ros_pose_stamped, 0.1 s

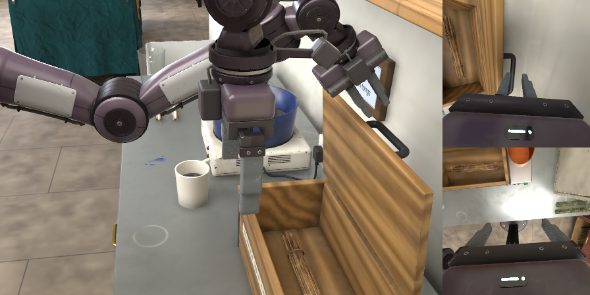R 503 -98 457, 0 0 -100, 0 -100 0, 110. L 797 165 415, 60 0 -80, 80 0 60, 24. Camera 408 -570 749, 14 87 -47, 99 -15 1
right_pose: {position: {x: 0.5027, y: -0.0975, z: 0.4569}, orientation: {x: 1.000, y: 0.000, z: -0.001, w: 0.001}}
right_gripper: {position: 0.1100}
left_pose: {position: {x: 0.7969, y: 0.1650, z: 0.4153}, orientation: {x: 0.670, y: 0.671, z: 0.224, w: 0.226}}
left_gripper: {position: 0.0240}

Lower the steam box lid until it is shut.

right_pose: {position: {x: 0.5032, y: -0.0977, z: 0.4567}, orientation: {x: 1.000, y: 0.000, z: -0.001, w: 0.001}}
left_pose: {position: {x: 0.8023, y: 0.1654, z: 0.4093}, orientation: {x: 0.672, y: 0.673, z: 0.218, w: 0.219}}
